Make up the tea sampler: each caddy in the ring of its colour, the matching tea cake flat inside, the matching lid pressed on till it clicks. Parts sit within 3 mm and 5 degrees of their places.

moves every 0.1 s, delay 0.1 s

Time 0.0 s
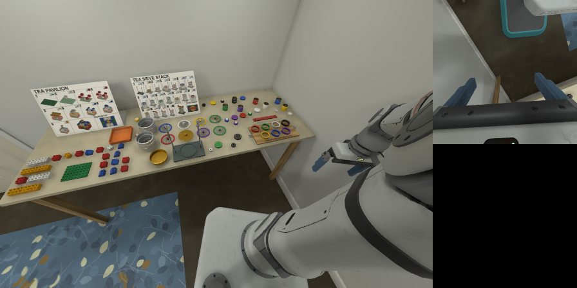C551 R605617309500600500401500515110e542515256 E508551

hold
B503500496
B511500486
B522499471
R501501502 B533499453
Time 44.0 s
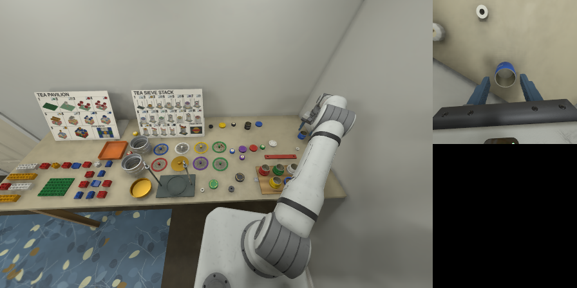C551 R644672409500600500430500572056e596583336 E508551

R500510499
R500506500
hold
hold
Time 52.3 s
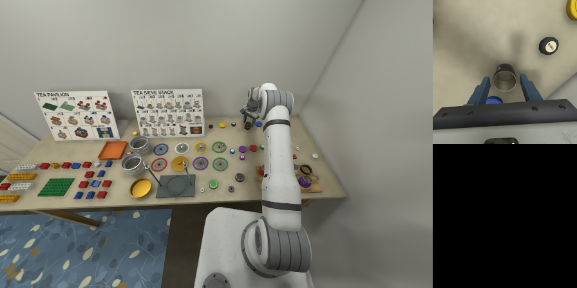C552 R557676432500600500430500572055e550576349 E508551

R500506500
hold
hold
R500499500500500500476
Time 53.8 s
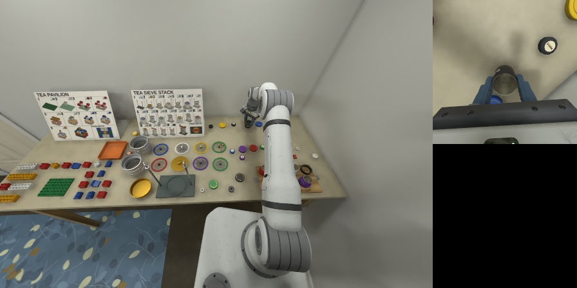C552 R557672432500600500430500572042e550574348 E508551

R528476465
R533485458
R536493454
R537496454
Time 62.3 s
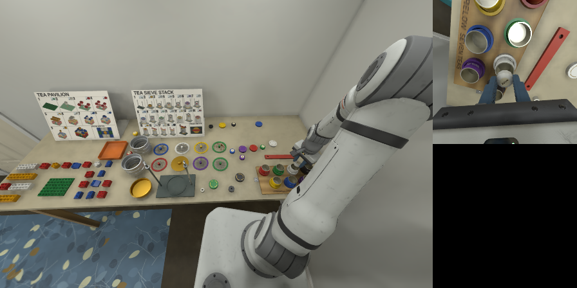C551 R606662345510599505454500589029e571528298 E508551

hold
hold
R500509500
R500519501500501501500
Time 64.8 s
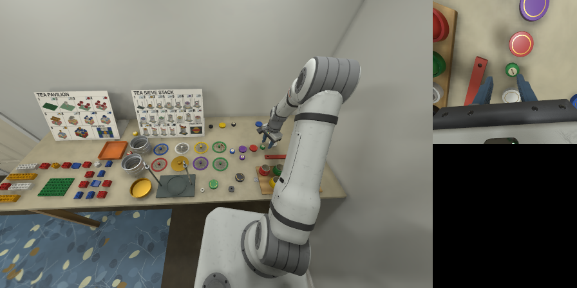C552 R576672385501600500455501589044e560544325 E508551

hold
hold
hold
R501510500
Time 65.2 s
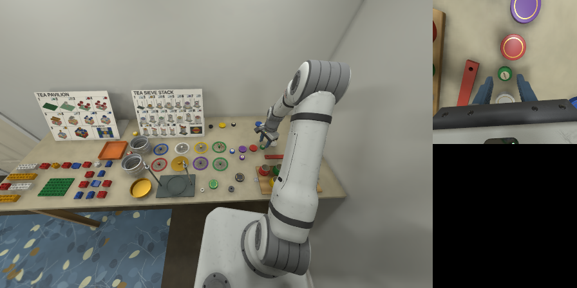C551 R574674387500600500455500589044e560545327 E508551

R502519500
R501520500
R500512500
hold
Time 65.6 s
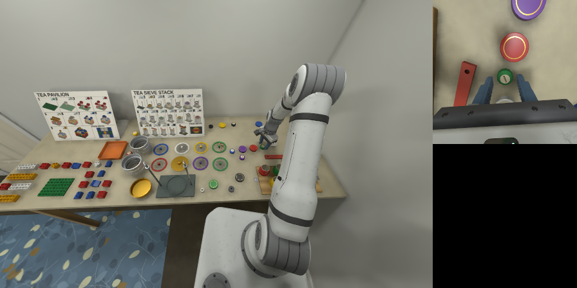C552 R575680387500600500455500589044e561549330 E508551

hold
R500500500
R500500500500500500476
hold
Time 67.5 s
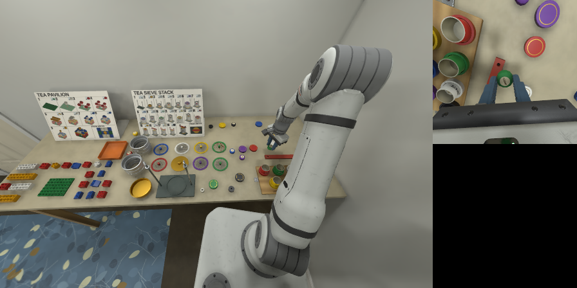C551 R579663371500600501455499589029e561534313 E508551

R515499449
R513500452
R512500459
R507500475
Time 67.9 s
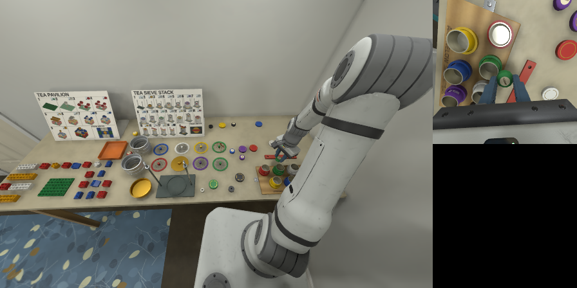C551 R585662351500600501455499589029e563528302 E508551

hold
R500500499
hold
hold
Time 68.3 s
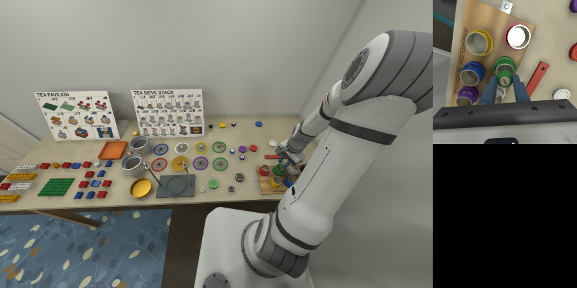C552 R587662344500600500455500589029e564526298 E508551

R500509500
R499518500
R499520500
R500514501
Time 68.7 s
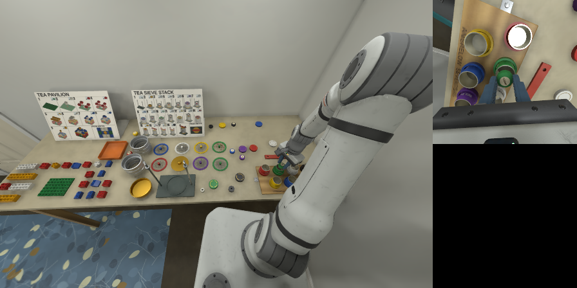C551 R587666344500600500455500589029e565528301 E508551

R500507500
R500503500500500500515
R500500500500500500507
hold
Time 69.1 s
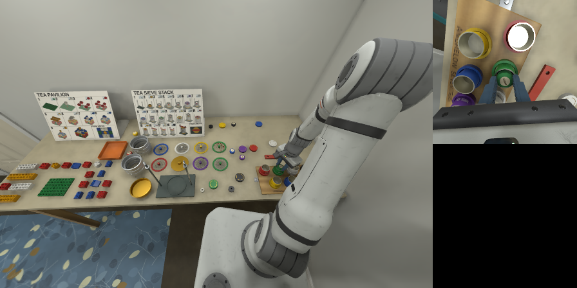C551 R587670344500600500455500589029e567530304 E508551

hold
hold
hold
R486496506500498500508
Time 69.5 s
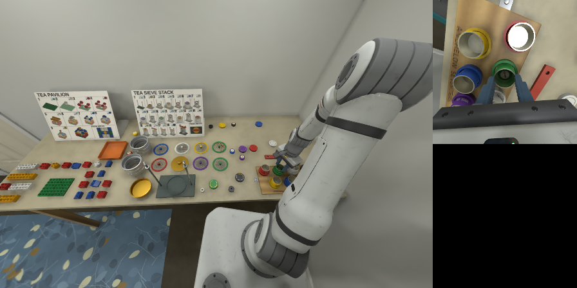C551 R587670344500600500455500589036e567530304 E508551

R471492514500495500500
R456493521500493500500
R450497525500492500500
R447500526500492500500
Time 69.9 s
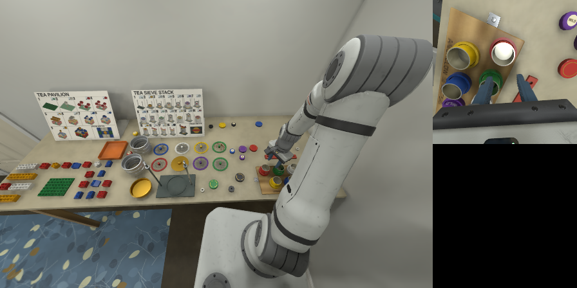C551 R575667350500600500449500586044e561529305 E508551

R446500527500492500500
R446502526500492501500
R447506526500492501500
R453515523500492501500
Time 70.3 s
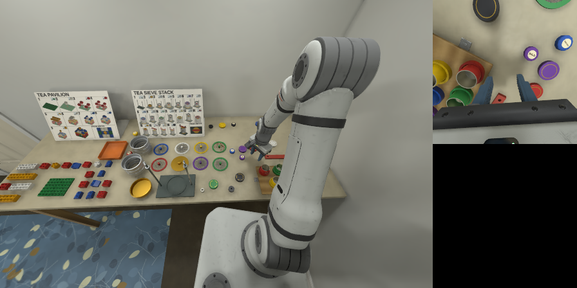C551 R553668361501600500440501580044e549531311 E508551

R462520519500493501500
R478516511
R491507505
R499500501501500500500
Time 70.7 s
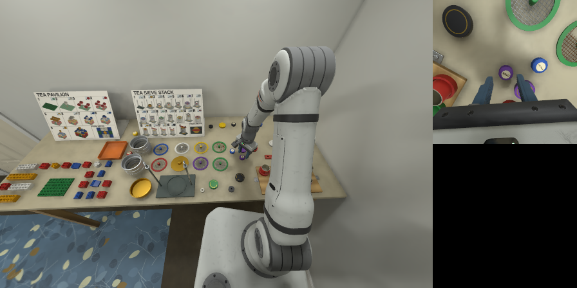C552 R540674367500600499434501575044e542536318 E508551

hold
R500500500
hold
R500505500
R499515500
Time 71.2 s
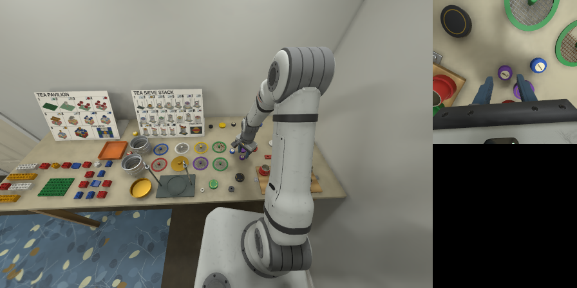C551 R540674368500600500434500575044e541536319 E508551

R499520500
R500516500
R500508499
R500503499
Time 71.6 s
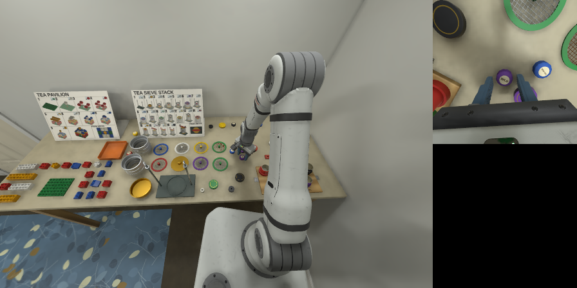C552 R540680367500600500434500575044e541540323 E508551

hold
hold
R500499500500500500476
hold
hold
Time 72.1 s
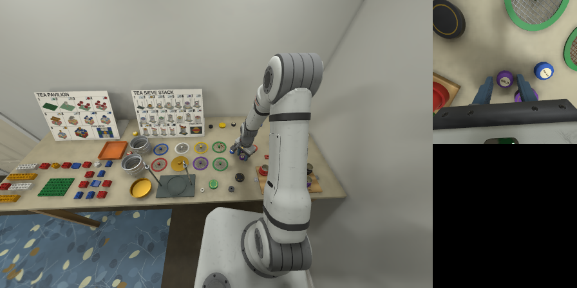C551 R540681367500600500434500575044e541540324 E508551

R500500500
hold
hold
hold
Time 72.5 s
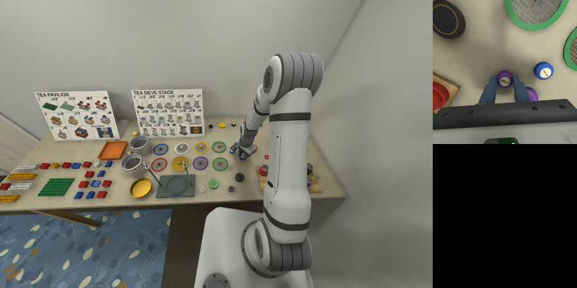C551 R540681367500600500434500575029e541540324 E508551

hold
R500489500
R502477499
R511464495
R522461488
R536468481
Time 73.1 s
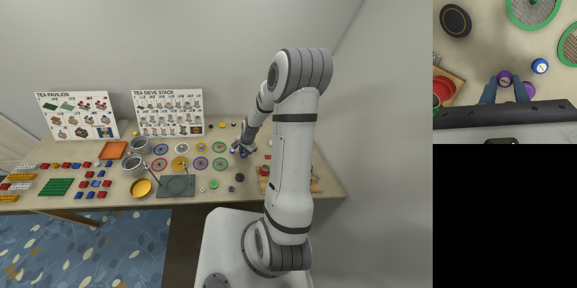C551 R541673367500600500434500575029e542536318 E508551

R545479475
R551489473
R553493473500500500500
R553496473
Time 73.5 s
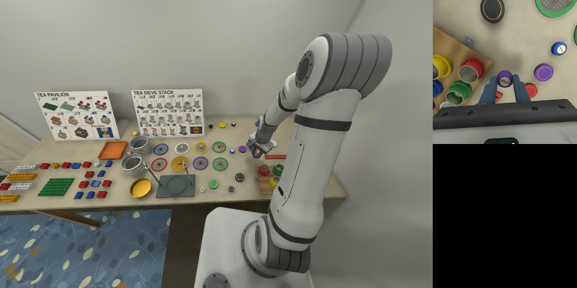C551 R558663358500600500434500575029e550528306 E508551

R553498473
R553500473
R553501472
R553500472
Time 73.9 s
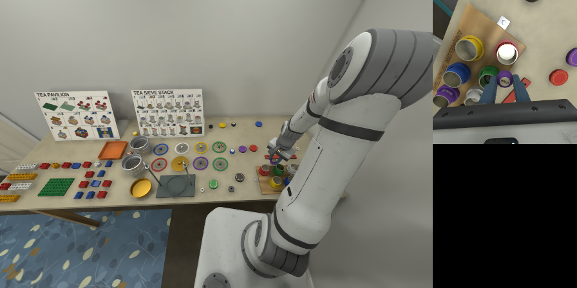C551 R579662347499600501434499575029e560526300 E508551

R553500472
R553500473
R553501473
R550501475
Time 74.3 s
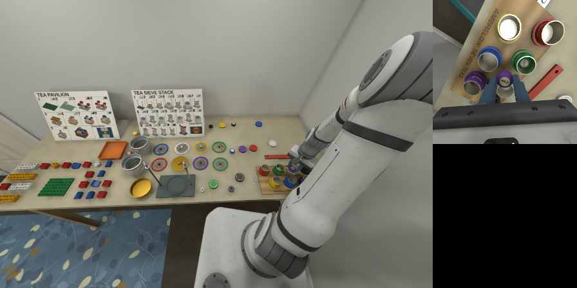C551 R600662336499600501434499575029e570526294 E508551

R543501478
R527500486
R511500494
hold
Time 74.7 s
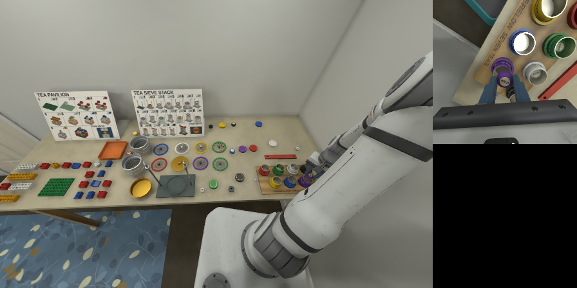C551 R616662328499600501434499575029e578527291 E508551

hold
hold
R500509501
R500518501
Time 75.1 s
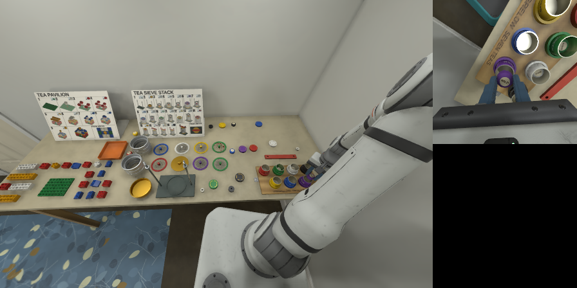C551 R617663327500600500434500575029e578527291 E508551

R501520500
R500514500
R500507499
R500503500500500500514
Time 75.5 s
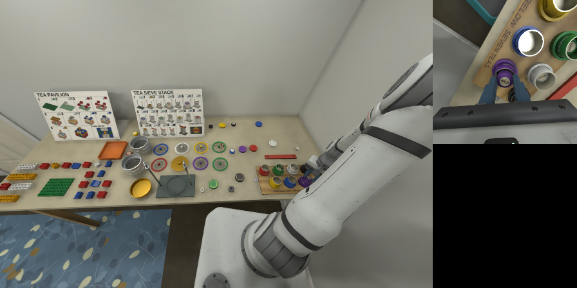C551 R617669327500600500434500575029e582531294 E508551

R500500500500500500507
hold
hold
hold
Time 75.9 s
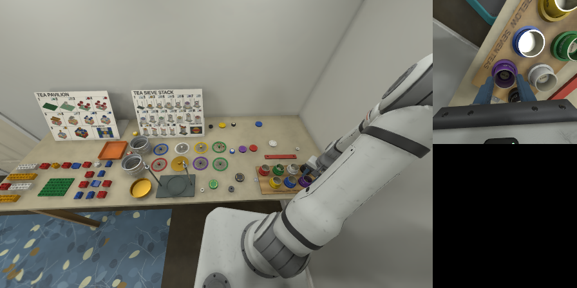C551 R617670327500600500434500575041e583531295 E508551

hold
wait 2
R488496507500499500508
R475492514
R461493522500499500500
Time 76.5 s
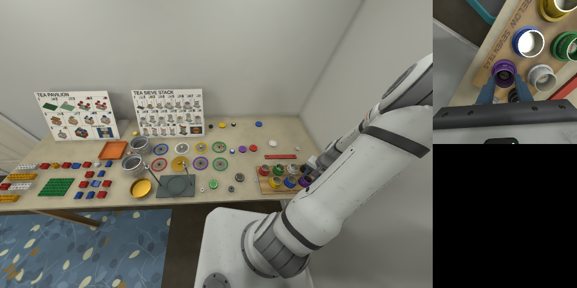C551 R615669328500600500434500575036e582531295 E508551

R455497525500499500500
R452500527500498500500
R451499528500498501500
R451499528500498501500
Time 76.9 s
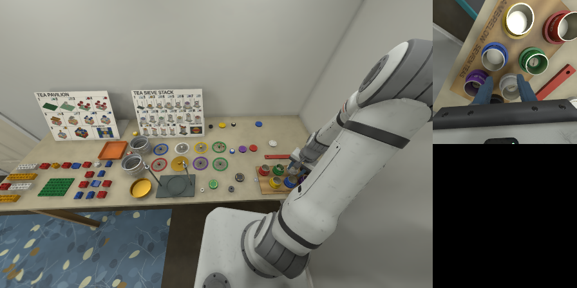C551 R599668338501600500432500573044e572529299 E508551

R451500528
R451500528500498500500
R451500528
R451500528501498501500
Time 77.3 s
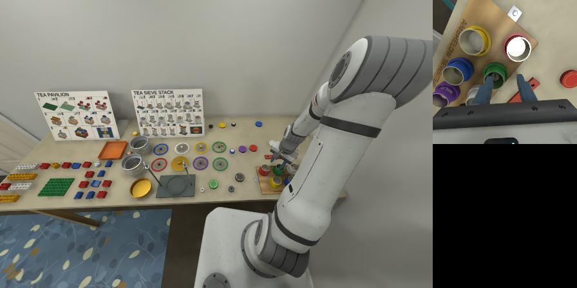C551 R579668349500600499430501572044e562529305 E508551

R451500529501498501500
R451500529
R451500528500498500500
R451500528
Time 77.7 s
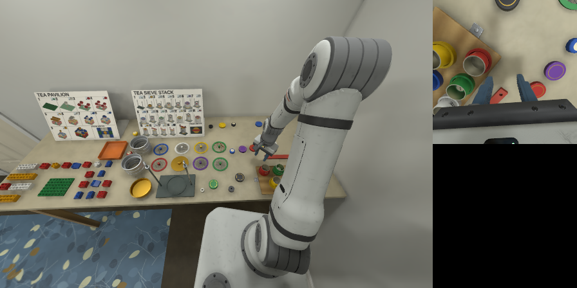C551 R559667360500600500429500570044e551531310 E508551

R451500528500498501500
R451503528
R452507527501498501500
R458514524
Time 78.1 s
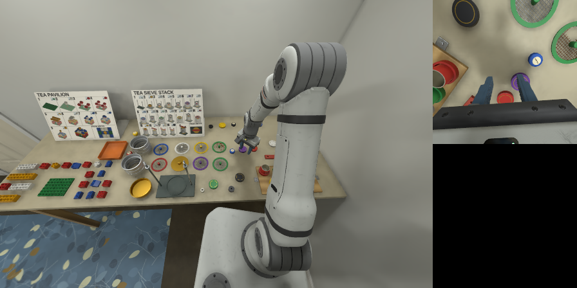C551 R540668371500600500427501568044e541534316 E508551

R466519520
R480515512500499500500
R492507505
hold
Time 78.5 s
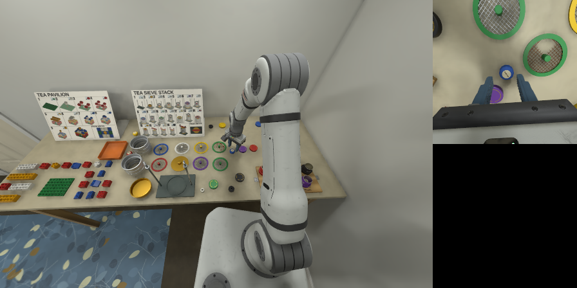C552 R526674379500600500426500567044e534541323 E508551

hold
hold
R501509499
R502518499500500501500
